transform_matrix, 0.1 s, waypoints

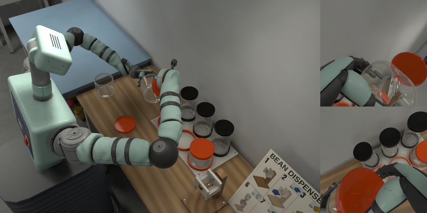R 520 -114 292, 0 87 -50, 49 -43 -76, 81, tips 13 -22 98, 18 91 102, 4 89 105. L 520 5 219, -35 -93 6, -93 35 -8, 81, tips 13 13 102, 18 -93 101, 4 -93 104. Base. Camera 7 -872 1173, 37 57 -74, 84 -54 0
right matrix: 0.870 0.493 -0.003 0.520 0.248 -0.432 0.867 -0.114 0.426 -0.756 -0.498 0.292; gripper: 0.081; thumb: 0.013 -0.022 0.098; index: 0.018 0.091 0.102; middle: 0.004 0.089 0.105
left matrix: -0.051 -0.934 -0.355 0.520 0.087 0.350 -0.933 0.005 0.995 -0.078 0.063 0.219; gripper: 0.081; thumb: 0.013 0.013 0.102; index: 0.018 -0.093 0.101; middle: 0.004 -0.093 0.104
base: 0.000 0.000 0.000

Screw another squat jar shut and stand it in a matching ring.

right matrix: 0.871 0.492 -0.001 0.520 0.246 -0.434 0.867 -0.106 0.426 -0.755 -0.499 0.287; thumb: 0.012 0.011 0.106; index: 0.017 0.066 0.105; middle: 0.004 0.065 0.105
left matrix: 0.133 -0.959 -0.251 0.513 0.236 0.277 -0.932 -0.002 0.963 0.065 0.263 0.225; gripper: 0.077; thumb: 0.012 -0.021 0.104; index: 0.016 -0.065 0.105; middle: 0.004 -0.071 0.105
